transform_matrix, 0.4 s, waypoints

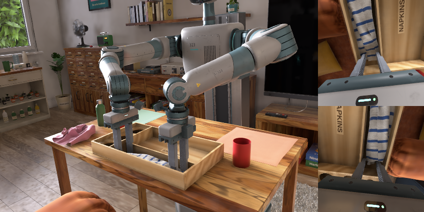R 713 -27 20, 2 0 -100, 100 0 2, 41. L 714 224 26, 2 0 -100, -100 0 -2, 41. Base. Camera 1309 674 460, -72 -63 -28, -64 77 -6
right matrix: 0.000 1.000 0.015 0.713 1.000 0.000 -0.002 -0.027 -0.002 0.015 -1.000 0.020; gripper: 0.041
left matrix: 0.003 -1.000 0.018 0.714 -1.000 -0.003 -0.001 0.224 0.001 -0.018 -1.000 0.026; gripper: 0.041
base: 0.000 0.000 0.000

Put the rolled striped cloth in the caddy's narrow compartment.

right matrix: 0.000 1.000 0.017 0.713 1.000 0.000 0.000 -0.026 0.000 0.017 -1.000 0.019; gripper: 0.035
left matrix: 0.004 -1.000 0.019 0.713 -1.000 -0.004 0.003 0.223 -0.003 -0.019 -1.000 0.025; gripper: 0.035
